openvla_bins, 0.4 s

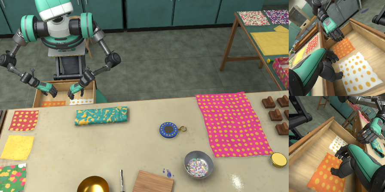R -684 -15 1941, 1 65 76, 99 -9 6, 42, tips 15 19 124, 21 75 125, 4 75 125, -13 76 122, -28 78 110. L -471 -5 1873, -4 66 75, 99 -5 10, 42, tips 15 -19 124, 21 -75 126, 4 -76 125, -13 -76 121, -28 -78 109. Base. Camera 2270, 1 -66 -75

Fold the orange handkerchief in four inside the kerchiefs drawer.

126 149 152 128 128 128 110 128 128 128 128 128 128 128 128 128 128 128 128 128 128 128 109 148 142 128 130 128 111 128 128 128 128 128 128 128 128 128 128 128 128 128 128 128 128 128 128
